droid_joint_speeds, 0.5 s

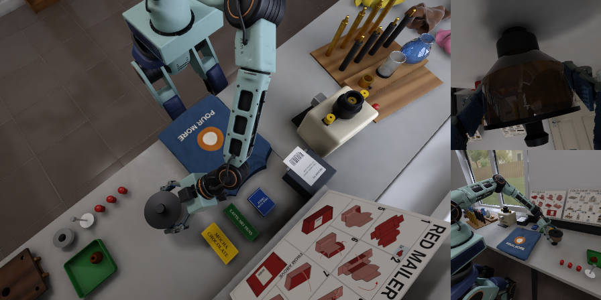R joints -4 73 -41 82 -19 41 114, 461 -418 71, -31 -73 -61, 92 -39 -1, 102. Torso joints 353. Base. Camera 651 -308 759, -29 22 -93, 68 73 -4

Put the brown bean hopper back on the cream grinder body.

[-0.04, -0.05, -0.01, 0.06, -0.01, -0.01, -0.01, 0.33, 0.000, 0.000, 0.000, 0.000]
